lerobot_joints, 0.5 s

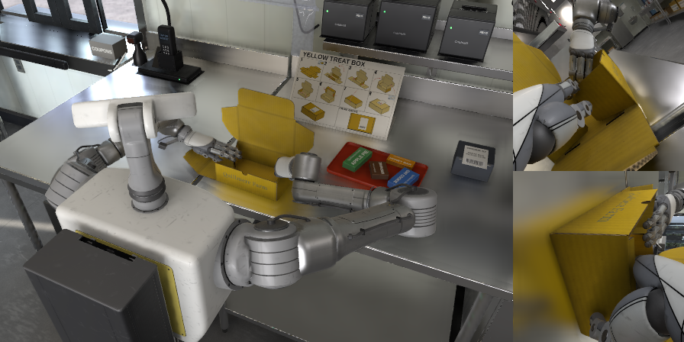R joints 66 50 -87 112 20 -38 3, 681 -60 41, 73 -11 -67, 3 99 -12, 7, tips 21 59 125, 25 82 135, 6 81 134, -11 82 131. L joints 39 48 -27 80 113 -73 -72, 656 238 -2, 7 -41 -91, -2 91 -41, 39, tips 30 -105 101, 26 -154 105, 5 -166 110, -16 -156 105. Torso joints 730. Base. Camera -410 -446 973, 70 34 -62, 43 -90 -1
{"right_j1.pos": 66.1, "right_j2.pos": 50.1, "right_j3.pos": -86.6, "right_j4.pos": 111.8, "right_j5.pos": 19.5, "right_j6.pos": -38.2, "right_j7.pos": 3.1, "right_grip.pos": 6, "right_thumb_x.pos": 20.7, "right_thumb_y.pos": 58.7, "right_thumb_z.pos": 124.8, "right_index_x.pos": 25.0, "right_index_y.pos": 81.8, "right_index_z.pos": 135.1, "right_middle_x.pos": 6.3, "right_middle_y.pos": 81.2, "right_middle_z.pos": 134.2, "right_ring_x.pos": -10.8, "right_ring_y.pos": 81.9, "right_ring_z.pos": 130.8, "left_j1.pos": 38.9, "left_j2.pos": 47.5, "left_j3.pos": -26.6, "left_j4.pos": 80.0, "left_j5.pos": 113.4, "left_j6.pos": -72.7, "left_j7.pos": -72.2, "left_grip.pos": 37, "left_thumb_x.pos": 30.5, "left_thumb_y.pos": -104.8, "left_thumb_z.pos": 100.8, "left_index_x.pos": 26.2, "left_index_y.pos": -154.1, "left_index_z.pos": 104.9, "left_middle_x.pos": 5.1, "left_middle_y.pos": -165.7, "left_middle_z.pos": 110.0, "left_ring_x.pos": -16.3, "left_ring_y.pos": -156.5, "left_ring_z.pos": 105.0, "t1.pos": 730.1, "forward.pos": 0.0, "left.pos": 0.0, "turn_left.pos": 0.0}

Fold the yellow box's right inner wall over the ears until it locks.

{"right_j1.pos": 65.1, "right_j2.pos": 49.8, "right_j3.pos": -86.5, "right_j4.pos": 111.3, "right_j5.pos": 17.8, "right_j6.pos": -38.8, "right_j7.pos": 3.2, "right_grip.pos": 1, "right_thumb_x.pos": 19.7, "right_thumb_y.pos": 66.1, "right_thumb_z.pos": 122.6, "right_index_x.pos": 24.0, "right_index_y.pos": 66.8, "right_index_z.pos": 132.1, "right_middle_x.pos": 6.3, "right_middle_y.pos": 74.0, "right_middle_z.pos": 133.2, "right_ring_x.pos": -11.8, "right_ring_y.pos": 75.7, "right_ring_z.pos": 130.9, "left_j1.pos": 41.4, "left_j2.pos": 50.2, "left_j3.pos": -29.0, "left_j4.pos": 83.8, "left_j5.pos": 111.6, "left_j6.pos": -74.2, "left_j7.pos": -65.9, "left_grip.pos": 33, "left_thumb_x.pos": 30.2, "left_thumb_y.pos": -104.9, "left_thumb_z.pos": 100.8, "left_index_x.pos": 31.3, "left_index_y.pos": -145.4, "left_index_z.pos": 114.8, "left_middle_x.pos": 5.0, "left_middle_y.pos": -165.3, "left_middle_z.pos": 111.0, "left_ring_x.pos": -20.4, "left_ring_y.pos": -147.1, "left_ring_z.pos": 115.3, "t1.pos": 734.4, "forward.pos": 0.0, "left.pos": 0.2, "turn_left.pos": 0.0}
